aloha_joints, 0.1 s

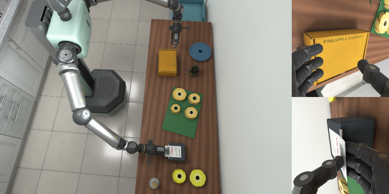R joints 75 72 -122 56 26 13 -74, 687 -692 79, 94 0 -34, -34 -1 -94, 0, tips 0 -3 142, 23 13 147, 0 11 144, -23 13 146. L joints 100 13 -117 39 -54 54 -137, 736 84 161, 2 -57 -82, -2 -82 57, 55, tips 0 37 145, 23 -36 147, 0 -35 147, -23 -35 147. Torso joints 678. Base. Camera 574 -806 1333, -3 36 -93, 100 5 -1
[1.739, 0.228, -2.045, 0.686, -0.948, 0.936, -2.396, 0.44, 0.000, 0.037, 0.145, 0.023, -0.036, 0.147, 0.000, -0.035, 0.147, -0.023, -0.035, 0.147, 1.310, 1.249, -2.123, 0.971, 0.452, 0.220, -1.288, 0.00, 0.000, -0.003, 0.142, 0.023, 0.013, 0.147, 0.000, 0.011, 0.144, -0.023, 0.013, 0.146, 0.678, 0.000, 0.000, 0.000]

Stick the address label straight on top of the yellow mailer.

[1.740, 0.234, -2.039, 0.695, -0.950, 0.928, -2.397, 0.37, 0.000, 0.033, 0.144, 0.023, -0.033, 0.146, 0.000, -0.032, 0.146, -0.023, -0.032, 0.146, 1.389, 1.298, -2.136, 1.042, 0.376, 0.224, -1.335, 0.00, 0.000, 0.009, 0.135, 0.023, 0.013, 0.146, 0.000, 0.003, 0.141, -0.023, 0.013, 0.146, 0.678, 0.000, 0.000, 0.000]
